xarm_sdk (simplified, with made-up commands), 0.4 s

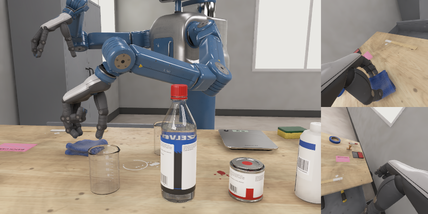R 777 -63 1225, 0 0 -100, 100 0 0, 136, tips 21 -15 175, 30 148 177, 6 149 178, -18 150 173, -40 147 146. L 859 436 967, 1 0 -100, -56 83 -1, 56, tips 21 -28 176, 33 -105 178, 9 -105 178, -14 -57 94, -30 -55 85. Camera 1197 1219 1199, -62 -76 -18, -77 63 0
right.set_servo_cartesian([777.1, -63.2, 1225.1, -179.9, 0.1, 90.0])
right.set_gripper_position(850)
right.move_thumb(21.2, -15.5, 175.3)
right.move_index(29.9, 148.4, 177.0)
right.move_middle(5.6, 149.1, 178.0)
right.move_ring(-17.8, 149.7, 172.7)
right.move_little(-39.9, 147.0, 145.9)
left.set_servo_cartesian([858.9, 435.8, 966.9, -179.7, 0.3, -145.8])
left.set_gripper_position(350)
left.move_thumb(21.5, -27.9, 176.5)
left.move_index(33.4, -105.3, 178.3)
left.move_middle(8.7, -105.5, 177.8)
left.move_ring(-14.1, -56.6, 93.9)
left.move_little(-30.2, -55.1, 84.8)

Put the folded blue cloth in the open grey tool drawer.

right.set_servo_cartesian([776.8, -62.9, 1225.2, -179.9, 0.1, 90.0])
left.set_servo_cartesian([858.1, 439.2, 942.7, -179.7, 0.2, -146.3])
left.move_thumb(21.6, -27.6, 176.5)
left.move_index(33.4, -104.5, 178.3)
left.move_ring(-14.2, -56.6, 94.0)
left.move_little(-30.4, -55.1, 84.9)
